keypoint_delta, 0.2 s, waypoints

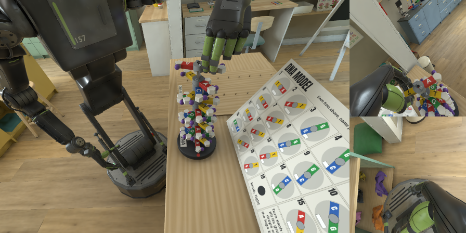R -377 762 460, 70 48 54, -4 77 -64, 96, tips 15 -12 123, 21 106 124, 4 106 125, -13 107 122, -28 104 102. L 70 185 339, -10 100 0, 32 4 95, 11, tips 14 -34 123, 24 -60 125, 6 -60 125, -10 -43 56, -22 -42 51. Base. Camera 1307, -6 71 70, 100 8 0

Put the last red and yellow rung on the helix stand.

R500500500500500499500500499 L501502500497499490504500511t501483494i499509497m500509496r500501499l500500500 B500500500
